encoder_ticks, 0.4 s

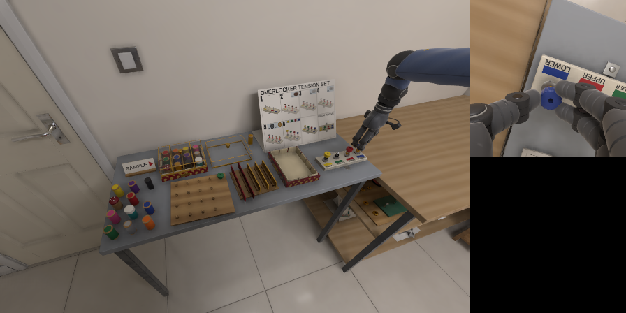R joints 110 47 -128 76 -70 18 -9, 874 -540 74, 0 0 -100, -60 80 0, 16, tips 0 -20 176, 15 18 178, -15 20 178. Torso joints 655. Base. Head 4 43. Camera 140 -2 656, 72 6 -69, 7 -100 -1
3295,2581,597,2908,1246,2255,1944,16,0,-20,176,15,18,178,-15,20,178,655,0,0,2048,2096,2540

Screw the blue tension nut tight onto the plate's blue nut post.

3261,2591,662,2892,1204,2229,2373,1,0,-9,172,15,9,175,-15,10,174,654,0,0,2048,2095,2540
